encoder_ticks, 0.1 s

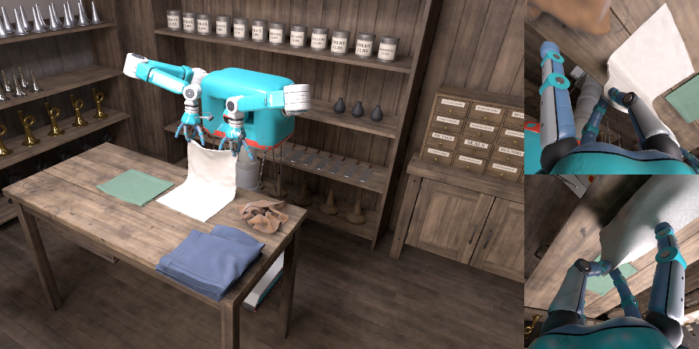R joints 104 50 -86 139 90 -76 108, 302 -121 1025, 19 1 -98, 98 2 19, 0, tips 0 -10 121, 76 0 122, 0 3 124, -75 0 122. L joints 107 52 -90 135 -82 72 104, 300 126 1025, 8 0 -100, 100 3 8, 0, tips 0 2 124, 85 0 118, 0 -11 124, -75 0 121. Torso joints 470. Base. Camera 1506 956 1774, -75 -43 -50, -51 86 3
3230,2622,1072,3626,3069,1185,3282,0,0,-10,121,76,0,122,0,3,124,-75,0,122,3262,2640,1028,3588,1110,2863,3236,0,0,2,124,85,0,118,0,-11,124,-75,0,121,470,0,0,2048

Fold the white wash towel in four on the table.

3211,2626,1063,3587,3074,1191,3233,0,0,12,106,76,0,122,0,-31,90,-75,0,122,3241,2640,1022,3553,1109,2861,3190,0,0,-26,101,85,0,117,0,28,91,-75,0,122,470,0,0,2048
